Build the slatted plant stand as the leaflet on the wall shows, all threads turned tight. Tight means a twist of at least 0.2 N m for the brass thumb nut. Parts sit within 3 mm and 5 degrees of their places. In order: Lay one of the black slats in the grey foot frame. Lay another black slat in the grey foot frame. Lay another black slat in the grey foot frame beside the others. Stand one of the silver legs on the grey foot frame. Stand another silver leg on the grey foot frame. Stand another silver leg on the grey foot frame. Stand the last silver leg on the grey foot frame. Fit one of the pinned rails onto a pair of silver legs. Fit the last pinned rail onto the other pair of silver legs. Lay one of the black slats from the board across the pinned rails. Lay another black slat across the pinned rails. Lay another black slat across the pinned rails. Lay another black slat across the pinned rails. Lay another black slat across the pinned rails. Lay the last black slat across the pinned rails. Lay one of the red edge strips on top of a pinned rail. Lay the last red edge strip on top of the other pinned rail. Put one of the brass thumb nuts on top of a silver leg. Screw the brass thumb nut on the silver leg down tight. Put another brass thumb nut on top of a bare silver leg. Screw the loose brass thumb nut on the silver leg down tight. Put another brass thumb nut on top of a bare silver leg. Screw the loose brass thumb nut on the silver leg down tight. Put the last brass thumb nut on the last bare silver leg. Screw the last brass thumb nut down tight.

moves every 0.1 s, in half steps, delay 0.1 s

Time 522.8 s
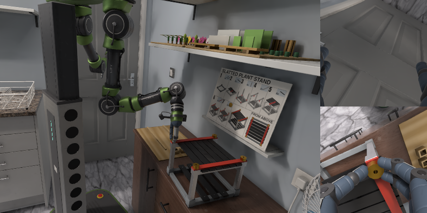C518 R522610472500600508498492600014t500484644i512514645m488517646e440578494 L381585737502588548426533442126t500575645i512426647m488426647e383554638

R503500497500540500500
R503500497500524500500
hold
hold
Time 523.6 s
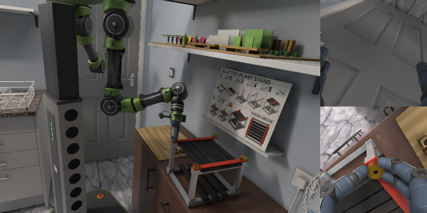C518 R522610472501600508517492598014t500485644i512514645m488517646e442578494 L381585737502588548426533442126t500575645i512426647m488426647e383554638

hold
Rt500517493i500488495m500483493
Rt500505499i500496499m500495499
Rt500499500i500501500m500501500
Rt500498500i500502500m500502500
Rt500497500i500503500m500503500
Rt500496500i500505500m500504500
Rt500494500i500506500m500504500
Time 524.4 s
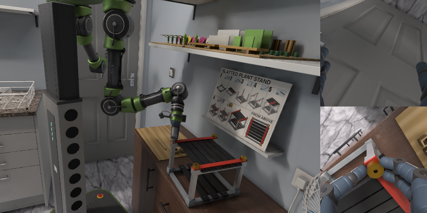C518 R522610472502600508518492598021t500481645i512518646m488521647e443578494 L381585737502588548426533442126t500575645i512426647m488426647e383554638

Rt500495501i500506500
R499500498i500504500
hold
Rt500499500
hold
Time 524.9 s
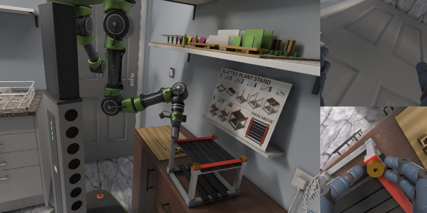C518 R523610472502600508518492598031t500476645i512524646m488524647e443578494 L381585737502588548426533442126t500575645i512426647m488426647e383554638

Ri500499500
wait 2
R501500497500458500500
R502500499500416500500
R503500501500382500500
R503500501500374500500
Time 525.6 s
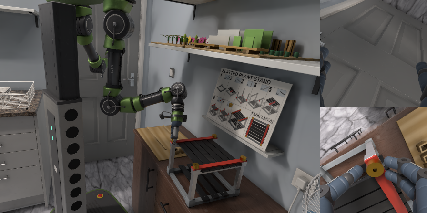C518 R523610473499600509489491599032t500475645i512524646m488524647e438578495 L381585737502588548426533442126t500575645i512426647m488426647e383554638

R503500501499372498500
R502500499501378497500
R501500497501414497500
Rt500504500i500497500m500495500
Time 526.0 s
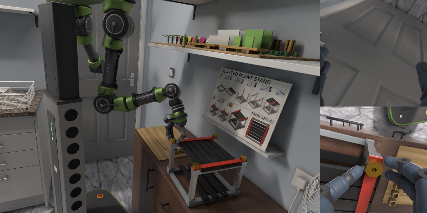C518 R523610473493600506425491565032t500475645i512524646m488524647e432577497 L381585737502588548426533442126t500575645i512426647m488426647e383554638

R498500496499486498500t500511500i500489500m500488500
R498500496t500511500
Rt500506498i500495499m500495498
Rt500514493i500489495m500490495
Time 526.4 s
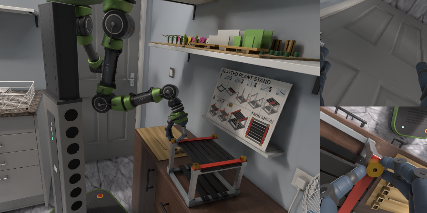C518 R523610473493600505418492556018t500482646i512518647m488516647e431577497 L381585737502588548426533442126t500575645i512426647m488426647e383554638

Rt500523488i500482492m500483492
R501500497500504500500t500524488i500481492m500482492
R499498498500524500500t500524488i500479492m500481492
R498498496500548500500
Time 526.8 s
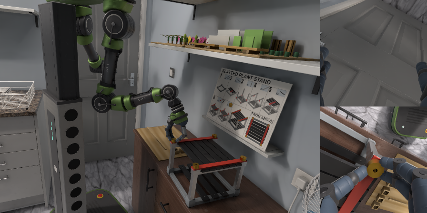C518 R523610473494600505418492557015t500484644i512517646m488516646e431577497 L381585737502588548426533442126t500575645i512426647m488426647e383554638

R498498496500566500500
R498498496500572500500
R498498496500574500500
R500498496500572500500
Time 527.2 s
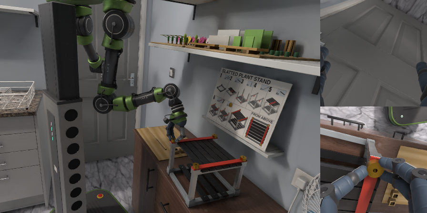C518 R523610473495600507440492580015t500484644i512516646m488516646e433577496 L381585737502588548426533442126t500575645i512426647m488426647e383554638

R501498497500552500500
Ri500484493m500478490
hold
hold
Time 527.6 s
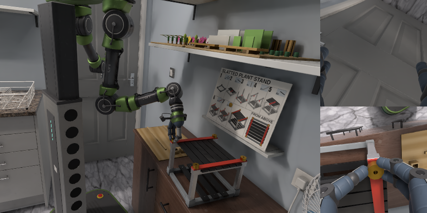C518 R522610472498600508469492595014t500484644i512513645m488518647e436577495 L381585737502588548426533442126t500575645i512426647m488426647e383554638

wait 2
Rt500520491i500487494m500479491
Rt500509497i500494498m500490497
Rt500499500i500501500m500501500
Rt500498500i500502500m500502500
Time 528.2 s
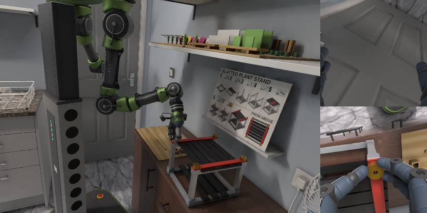C518 R522610473497600508470492595018t500482644i512514646m488519647e437578495 L381585737502588548426533442126t500575645i512426647m488426647e383554638

Rt500497500i500503500m500503500
Rt500497500i500504500m500503500
Rt500494501i500508500m500504500
Ri500509500
Ri500508500
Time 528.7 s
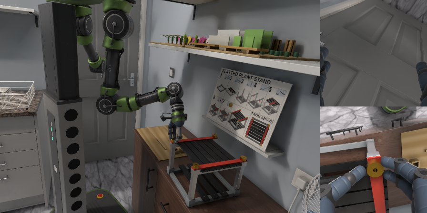C518 R523610473498600508470492595028t500477645i512522646m488523647e437578495 L381585737502588548426533442126t500575645i512426647m488426647e383554638

Ri500503501
hold
Rt500499501
Ri500499500
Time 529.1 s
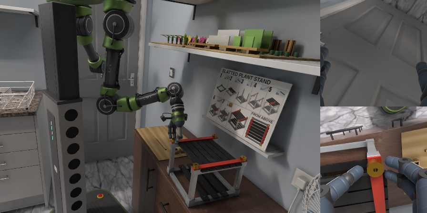C518 R523610473498600508470492595032t500475645i512525647m488524647e437578495 L381585737502588548426533442126t500575645i512426647m488426647e383554638

hold
hold
R500500500500464500500
R501500502500426500500
R501500502500398500500
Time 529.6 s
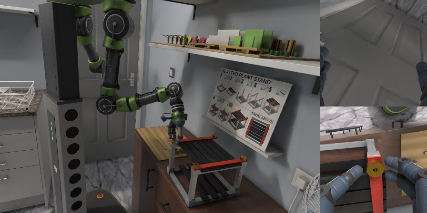C518 R523610473496600507454492588032t500475646i512525647m488524647e435577495 L381585737502588548426533442126t500575645i512426647m488426647e383554638

R503500501502398499500
R502500499501426497500
Rt500505500i500495500m500495500
Rt500512500i500488500m500488500
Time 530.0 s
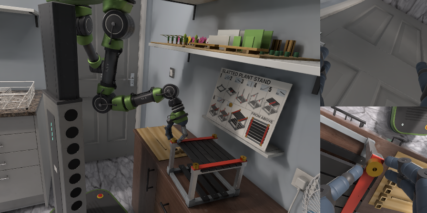C518 R523610474493600505418492557031t500476646i512524647m488523647e431577497 L381585737502588548426533442126t500575645i512426647m488426647e383554638

R500500496500498500500t500507498i500495499m500494499
Rt500503500i500497500m500497500
Rt500505499i500496499m500497499
Rt500515495i500487496m500489496
Rt500524489i500479492m500481493
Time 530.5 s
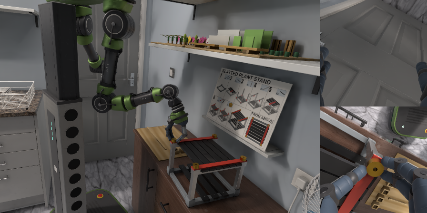C518 R523610474493600505418492556018t500482646i512519647m488516647e431577497 L381585737502588548426533442126t500575645i512426647m488426647e383554638

Rt500527486i500476490m500479491
R498500496500504500500t500524488i500478491m500482492
R497500497500526500500t500521490i500480492m500485494
R497500497500548500500t500518492i500482493m500487495
R498498496500546500500t500520490i500481492m500485494
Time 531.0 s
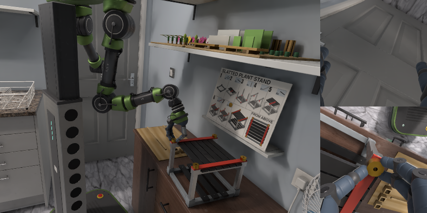C518 R523610473494600506425492566015t500484645i512518647m488515646e432577496 L381585737502588548426533442126t500575645i512426647m488426647e383554638

R498498496t500523488i500479491m500482492
Rt500526487i500478491m500480491
R499498498500504500500
hold
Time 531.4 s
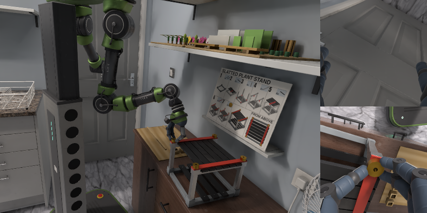C518 R523610473495600506433492574014t500485645i512517646m488515646e433577496 L381585737502588548426533442126t500575645i512426647m488426647e383554638

hold
hold
R498500496500534500500
R498500496500562500500
R498498496500560500500
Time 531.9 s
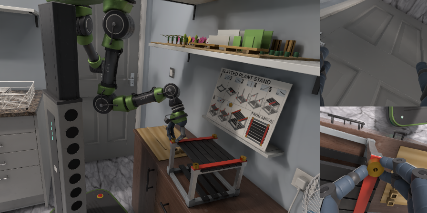C518 R523610473495600507440492580014t500485645i512517646m488515646e434577495 L381585737502588548426533442126t500575645i512426647m488426647e383554638

hold
hold
Rm500478490
hold
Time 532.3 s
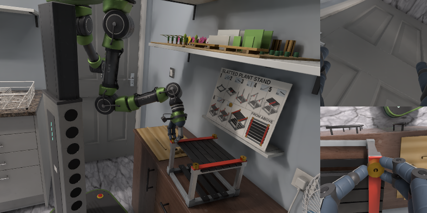C518 R523610473497600507457492590015t500484645i512517646m488516646e435577495 L381585737502588548426533442126t500575645i512426647m488426647e383554638

hold
Rt500513495i500489496m500488496
Rt500501500i500499500m500499500
Rt500499500i500501500m500501500
R502500499t500498500i500503500m500503500
Rt500497499i500504499m500503499
Rt500494500i500506500m500507500
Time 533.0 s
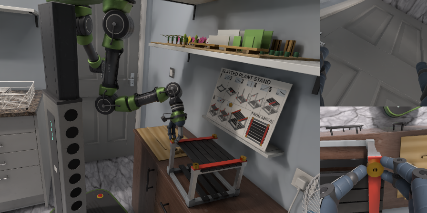C518 R523610473497600507458492590020t500481645i512519647m488518647e436577495 L381585737502588548426533442126t500575645i512426647m488426647e383554638

Rt500493500
Rt500496500i500503500m500504500
Rt500498500
hold
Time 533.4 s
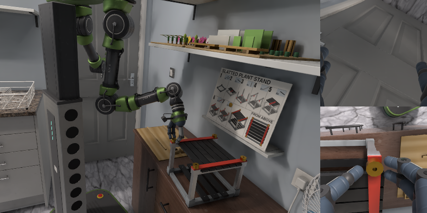C518 R523610473497600507458492591032t500475645i512524647m488524647e436577495 L381585737502588548426533442126t500575645i512426647m488426647e383554638

hold
hold
R499484498
R498468496t500495500i500505500m500505500
R491456489t500487500i500513500m500513500
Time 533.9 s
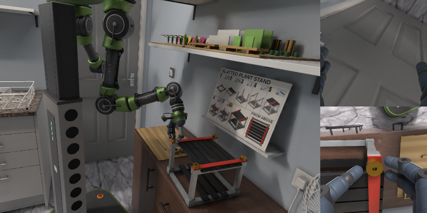C518 R523608473497600507458492591033t500474645i512525647m488525647e436577495 L381585737502588548426533442126t500575645i512426647m488426647e383554638

R480452480499500498500
R464442468495500498500
R449432460489500496500
R446430459489500496500
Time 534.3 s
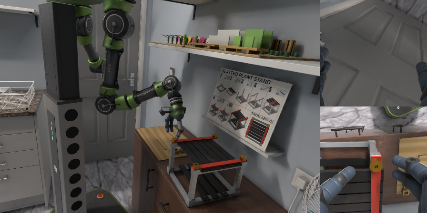C518 R519600470498600506458494591056t500463645i512536647m488536647e436577495 L381585737502588548426533442126t500575645i512426647m488426647e383554638

R449434461492500497500
R462446469495500498500
R472460478
R484478485
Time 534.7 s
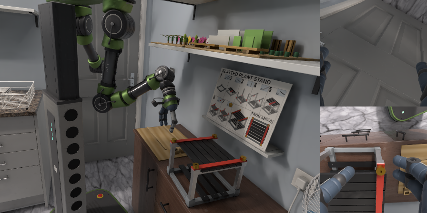C518 R511589464500600501458499591057t500462645i512537646m488536647e432577497 L381585737502588548426533442126t500575645i512426647m488426647e383554638

R492490493
hold
hold
hold
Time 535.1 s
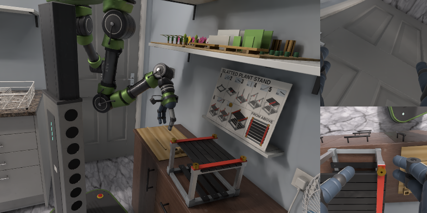C518 R510587463500600501458500591057t500462645i512537646m488536647e432577498 L381585737502588548426533442126t500575645i512426647m488426647e383554638

hold
hold
hold
hold
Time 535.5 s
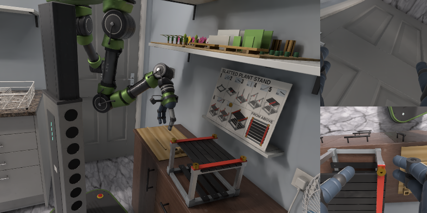C518 R510587463500600501458500591057t500462645i512537646m488536647e432577498 L381585737502588548426533442126t500575645i512426647m488426647e383554638

hold
hold
hold
hold
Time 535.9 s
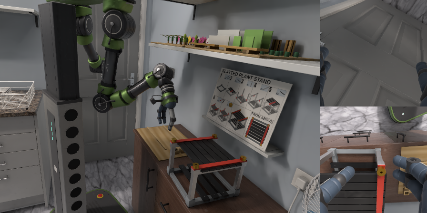C518 R510587463500600501458500591057t500462645i512537646m488536647e432577498 L381585737502588548426533442126t500575645i512426647m488426647e383554638

done
